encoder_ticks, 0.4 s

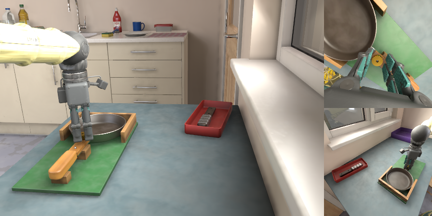R joints 127 53 60 123 -71 -79 -126, 597 -207 75, 0 0 -100, 16 -99 0, 37. Torso joints 404. Camera 717 -999 409, 13 93 -33, 99 -14 -3
3496,2646,2733,3453,1239,1149,619,37,404

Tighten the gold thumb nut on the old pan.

3496,2645,2734,3452,1240,1149,618,13,404
